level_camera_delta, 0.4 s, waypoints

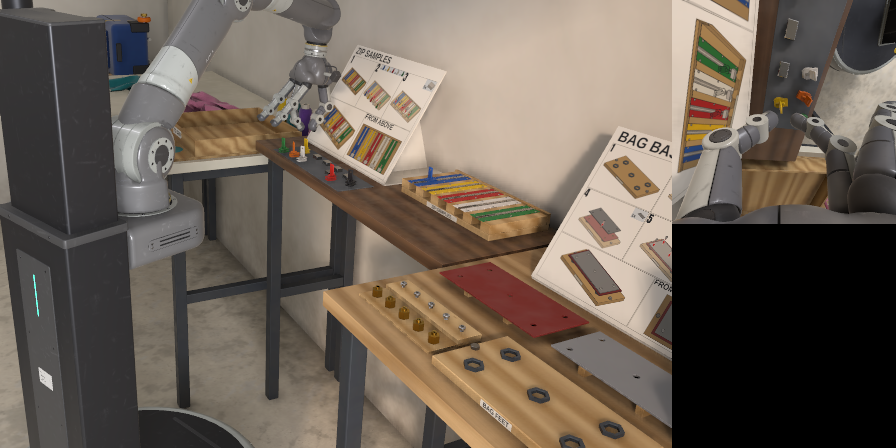R -55 472 1917, -9 99 -7, -79 -11 -60, 16, tips 0 -20 176, 30 121 160, 0 19 178, -30 122 159. Camera 1406, 2 37 93, 100 -5 0

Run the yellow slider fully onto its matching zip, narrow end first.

R500508500501500500501t500500500i500504496m500500500r500504497
